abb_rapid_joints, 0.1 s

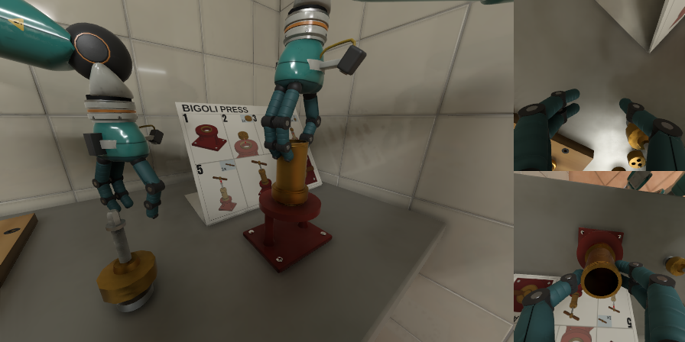R joints 105 48 -65 100 93 -95 -59, 483 -62 180, 2 3 -100, -69 72 1, 41, tips 0 -28 145, 12 29 146, -12 31 147. L joints 98 71 -82 110 -89 77 -47, 473 220 76, 1 0 -100, -32 -95 -1, 57, tips 0 38 146, 12 -36 147, -12 -36 147. Torso joints 429. Base. Head 0 17. Camera 196 0 228, 96 0 -30, 0 -100 0
T_ROB_R: MoveAbsJ [104.6,48.2,-65.4,99.7,93.4,-95.0,-58.9], vmax, fine, tool0;
T_ROB_R: g_MoveTo 41.3;
T_ROB_R: Set_thumb [0.0,-28.4,144.9];
T_ROB_R: Set_index [11.5,29.4,146.4];
T_ROB_R: Set_middle [-11.5,30.6,146.6];
T_ROB_L: MoveAbsJ [98.3,70.8,-82.5,109.9,-89.4,76.6,-47.4], vmax, fine, tool0;
T_ROB_L: g_MoveTo 56.9;
T_ROB_L: Set_thumb [0.0,37.7,145.9];
T_ROB_L: Set_index [11.5,-36.1,147.0];
T_ROB_L: Set_middle [-11.5,-36.5,146.7];
Set_torso [428.7];
Set_base [0.0,0.0,0.0];
Set_head [0.0,17.2];

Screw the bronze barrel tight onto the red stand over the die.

T_ROB_R: MoveAbsJ [105.4,48.8,-66.5,100.3,93.8,-94.6,-30.7], vmax, fine, tool0;
T_ROB_R: g_MoveTo 26.3;
T_ROB_R: Set_thumb [0.0,2.5,132.0];
T_ROB_R: Set_index [11.5,3.0,137.6];
T_ROB_R: Set_middle [-11.5,3.1,137.6];
T_ROB_L: MoveAbsJ [98.4,70.7,-82.5,109.9,-89.4,76.7,-47.3], vmax, fine, tool0;
T_ROB_L: g_MoveTo 57.9;
T_ROB_L: Set_thumb [0.0,38.0,145.9];
T_ROB_L: Set_index [11.5,-36.3,147.0];
T_ROB_L: Set_middle [-11.5,-36.6,146.8];
Set_base [0.0,-0.2,0.0];
Set_head [0.1,17.3];
